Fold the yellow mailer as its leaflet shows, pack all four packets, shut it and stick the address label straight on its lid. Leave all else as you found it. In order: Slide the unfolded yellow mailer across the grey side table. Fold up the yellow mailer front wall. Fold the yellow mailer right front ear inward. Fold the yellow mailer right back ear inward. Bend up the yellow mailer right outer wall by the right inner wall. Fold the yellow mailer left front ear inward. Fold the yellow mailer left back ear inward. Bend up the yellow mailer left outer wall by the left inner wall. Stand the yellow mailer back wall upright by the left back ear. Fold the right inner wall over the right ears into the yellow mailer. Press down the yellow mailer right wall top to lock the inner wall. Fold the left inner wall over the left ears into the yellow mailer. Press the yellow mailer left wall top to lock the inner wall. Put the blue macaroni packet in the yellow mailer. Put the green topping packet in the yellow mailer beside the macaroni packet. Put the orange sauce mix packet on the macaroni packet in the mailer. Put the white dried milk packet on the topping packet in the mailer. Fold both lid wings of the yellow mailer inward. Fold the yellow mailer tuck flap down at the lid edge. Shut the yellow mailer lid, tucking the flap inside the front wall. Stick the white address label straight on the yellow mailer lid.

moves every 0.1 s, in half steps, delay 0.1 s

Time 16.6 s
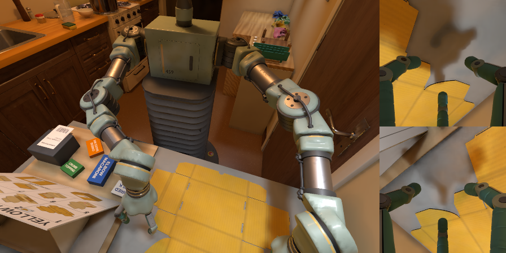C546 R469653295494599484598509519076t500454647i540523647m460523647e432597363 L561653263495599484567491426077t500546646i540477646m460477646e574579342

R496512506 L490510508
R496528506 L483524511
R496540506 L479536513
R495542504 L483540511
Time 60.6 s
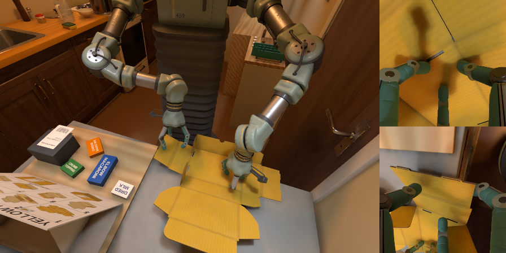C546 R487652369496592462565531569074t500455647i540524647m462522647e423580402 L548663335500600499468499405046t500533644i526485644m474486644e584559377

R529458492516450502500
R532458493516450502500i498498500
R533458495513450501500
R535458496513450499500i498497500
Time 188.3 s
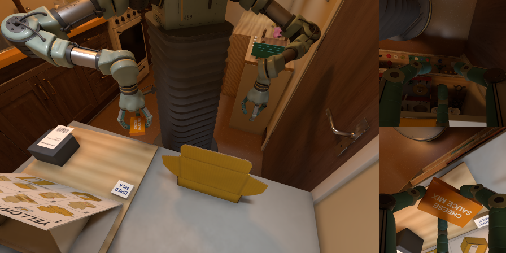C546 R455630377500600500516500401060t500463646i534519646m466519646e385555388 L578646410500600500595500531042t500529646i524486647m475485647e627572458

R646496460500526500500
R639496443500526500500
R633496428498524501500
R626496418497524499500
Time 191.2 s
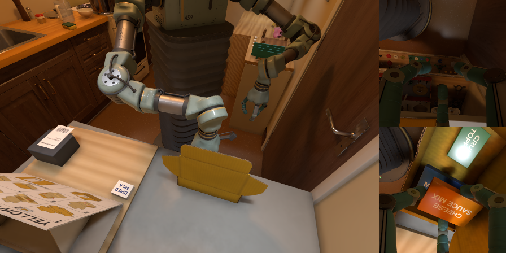C546 R517643341500600500471500404060t500463646i534519646m466520646e450578364 L578646410500600500595500531042t500529646i524486647m475485647e627572458

R499560503
R499550503t500504499i492498498m507497498
R499532503t500501500i497499500m503499500
Rt500499500i501500500m499500500
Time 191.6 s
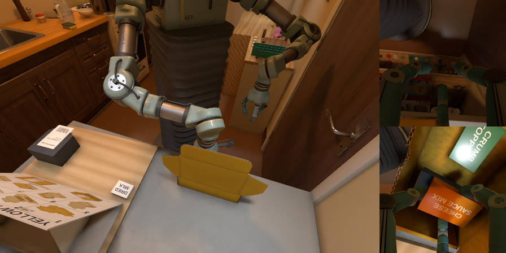C546 R517653341500600500471500404061t500463646i534520646m466520646e452583367 L578646410500600500595500531042t500529646i524486647m475485647e627572458

Rt500497500i502500500m499501500
Rt500496500i503501500m498502500
Rt500496500i504502500m497502500
Rt500497500i503502500
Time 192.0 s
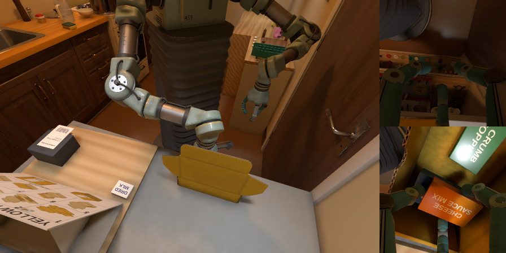C546 R517654341500600500471500404066t500459646i536520647m464521646e452584368 L578646410500600500595500531042t500529646i524486647m475485647e627572458

Rt500497500
hold
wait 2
R498468501
R498438501
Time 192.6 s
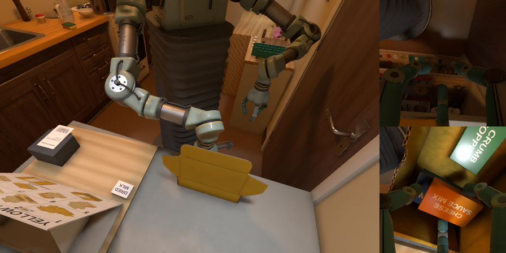C546 R517654341500600500471500404072t500456646i539522647m462522646e452585368 L578646410500600500595500531042t500529646i524486647m475485647e627572458

R498408501
R498390501t500499500i501501500m499501500
R499374503
R499362503t500498500m498501500
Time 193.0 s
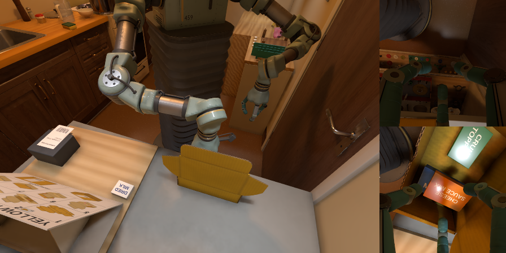C546 R517644341500600500471500404072t500456646i539522647m462522646e450579365 L578646410500600500595500531042t500529646i524486647m475485647e627572458

R495350504501500502500i501501500e493414462
R488346507t500498500i502501500m498501500
R466352518501502502500
R439368531t500498500i502501500m498501500
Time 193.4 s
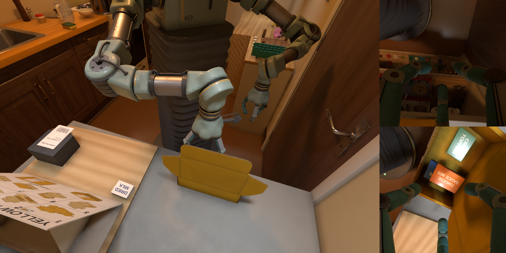C546 R516620341500600500471500404076t500454646i540523647m460523646e448567359 L578646410500600500595500531042t500529646i524486647m475485647e627572458

R408400549
R382434559t500498500i502501500m498501500e383450511
R362464559e369474528
R351484548t500498500i502501500m498501500e360488542
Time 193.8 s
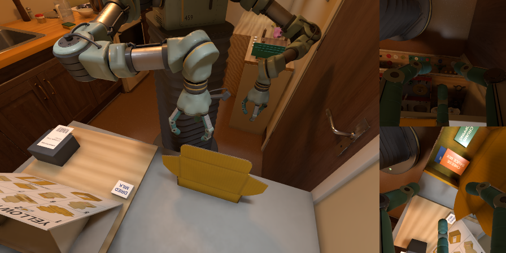C546 R506606346500600499470500404080t500452646i542524647m459524646e436554356 L578646410500600500595500531042t500529646i524486647m475485647e627572458

R349494521501502502500
R349498490t500497500i502501500m498501500
R357498457
R364498430500502500500i502501500m498501500
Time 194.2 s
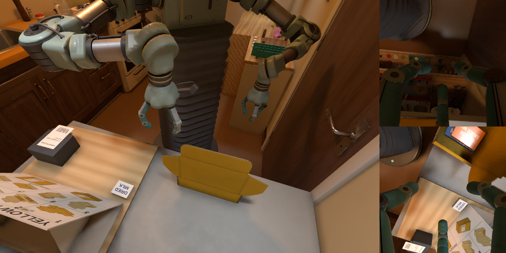C546 R481604350500600500470500405084t500450646i544525647m457525646e415552363 L578646410500600500595500531042t500529646i524486647m475485647e627572458

R372498414
R376500404500502500500t500498500i502502500m498501500
R381516404e461506531
R389536407i501501500
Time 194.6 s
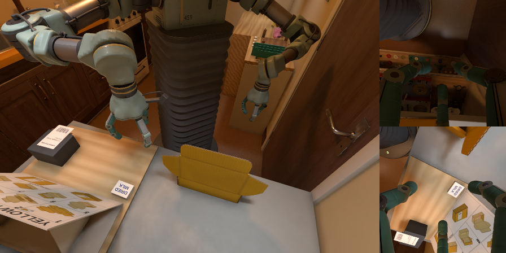C546 R464604339500600500469500405087t500448646i545526647m455526646e401550371 L578646410500600500595500531042t500529646i524486647m475485647e627572458

R406572424
R430604444498502501500
R457630468
R479642485498502501500
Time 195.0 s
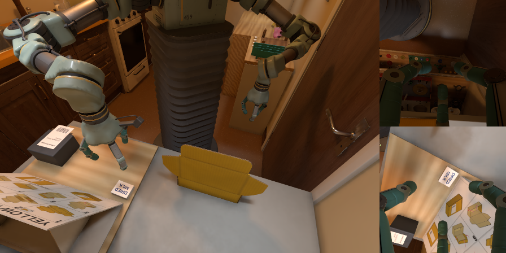C546 R449613326500600501468501405090t500447646i546527647m454526646e398553375 L578646410500600500595500531042t500529646i524486647m475485647e627572458

R492642497
R498632501
R502596504
hold
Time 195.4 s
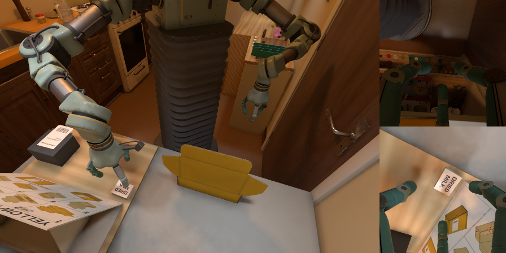C546 R446634324500600501468501405090t500447646i546527647m454526646e400562376 L578646410500600500595500531042t500529646i524486647m475485647e627572458

hold
hold
hold
hold
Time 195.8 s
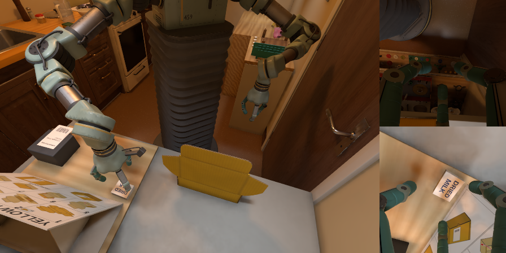C546 R446642324500600500468500405090t500447646i546527647m454526646e402566376 L578646410500600500595500531042t500529646i524486647m475485647e627572458

hold
hold
hold
R503496503
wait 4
R496526500500502500500
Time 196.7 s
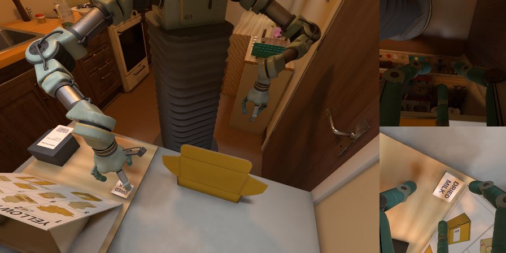C546 R447642324500600500468500405090t500447646i546527647m454526646e402566376 L578646410500600500595500531042t500529646i524486647m475485647e627572458

R493552499
R493572499500504500500
R496572500
R498568501
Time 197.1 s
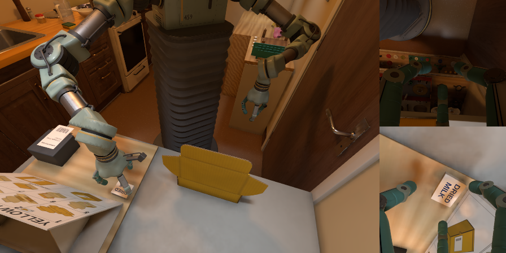C546 R446647323500600500467500406090t500447646i546527647m454526646e403569376 L578646410500600500595500531042t500529646i524486647m475485647e627572458

R499562503
R499544503
hold
R501508502
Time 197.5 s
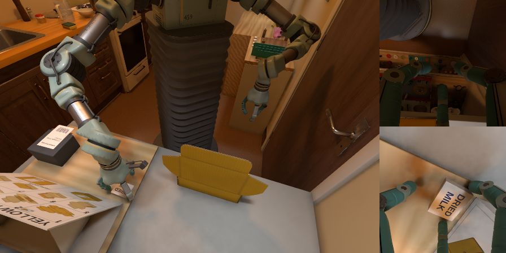C546 R446658323500600500466500406090t500447646i546527647m454526646e406574377 L578646410500600500595500531042t500529646i524486647m475485647e627572458

Rt500505500i496498500m504498500
Rt500513500i490494500m511494500
Ri490494500
Rt500511500i490494500m510494500
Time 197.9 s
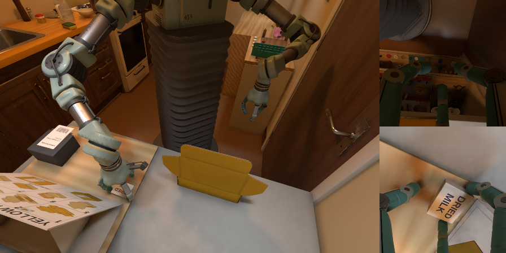C546 R446659323500600500466500406075t500455646i540523647m460523646e407575377 L578646410500600500595500531042t500529646i524486647m475485647e627572458

Rt500501500i497499500m502499500
Rt500501500i493497499m506497499
Rt500504499i489495498m511495498
hold
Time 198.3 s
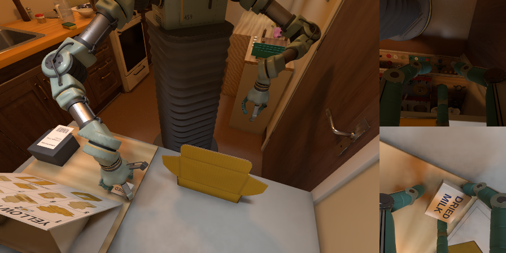C546 R446659323500600500466500406068t500460646i538521647m462520647e407575377 L578646410500600500595500531042t500529646i524486647m475485647e627572458

Ri490496498
Rm510497498
hold
Ri490498498
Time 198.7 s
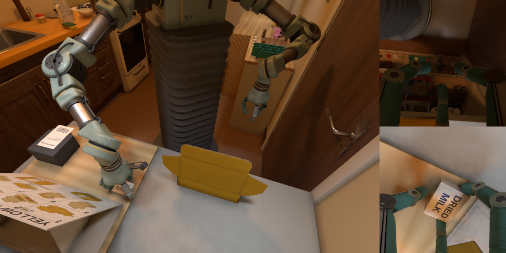C546 R446659323500600500466500406063t500465645i538518646m463518646e407575377 L578646410500600500595500531042t500529646i524486647m475485647e627572458

hold
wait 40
R499472503
R501448502
R501418502500498500500
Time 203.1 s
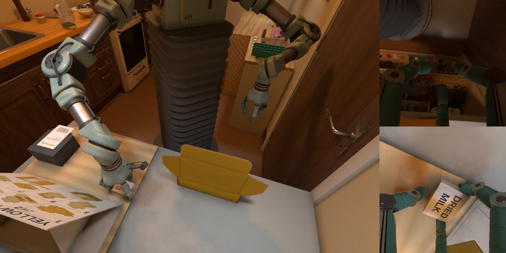C546 R446658323500600500466500406062t500465645i537518646m463517646e407575377 L578646410500600500595500531042t500529646i524486647m475485647e627572458

R501400502500496500500
R499378503500492500500
R499362503500490500500
R499348503500486500500
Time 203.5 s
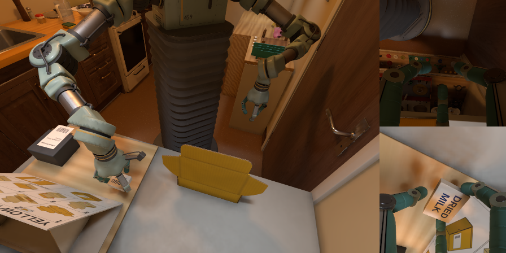C546 R446644323500600500468500405062t500465645i537518646m463517646e403568376 L578646410500600500595500531042t500529646i524486647m475485647e627572458

R502342504500486500500
R505340507501484502500
R512344513501486502500
R532356526500486500500
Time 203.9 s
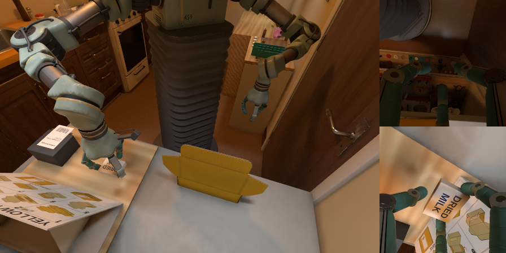C546 R446621323500600500475500403062t500465645i537518646m463517646e398557376 L578646410500600500595500531042t500529646i524486647m475485647e627572458

R556374542500486500500
R586406562500484500500
R606438575501484502500
R622466586501484502500
